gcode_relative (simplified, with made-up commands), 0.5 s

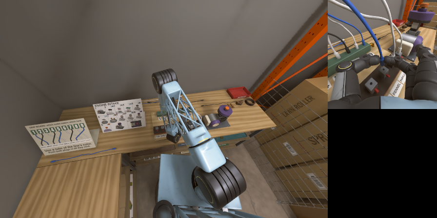R 569 -16 117, 75 -61 -24, -63 -77 -2, 7, tips 0 -17 157, 30 95 177, 0 12 159, -30 94 176. Base. Head 3 53. Camera 14 208 1005, 60 3 -80, 5 -100 0

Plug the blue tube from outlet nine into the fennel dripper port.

G91 G1 X-4.0 Y-3.0 Z-9.6 A4.6 B-1.1 C-1.4 S0.0
